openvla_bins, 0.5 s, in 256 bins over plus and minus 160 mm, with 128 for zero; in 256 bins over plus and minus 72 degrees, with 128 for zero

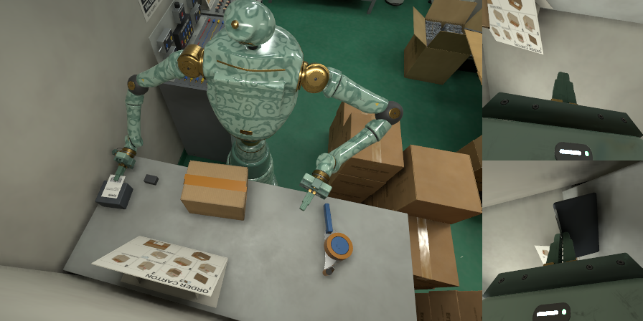R -598 89 1190, -24 91 -33, 4 35 93, 4. L 236 177 935, -55 79 -26, 83 48 -28, 0. Base. Camera 1148, -2 -49 -87

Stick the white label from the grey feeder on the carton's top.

131 123 133 129 130 135 0 128 128 128 128 128 128 0 128 128 128
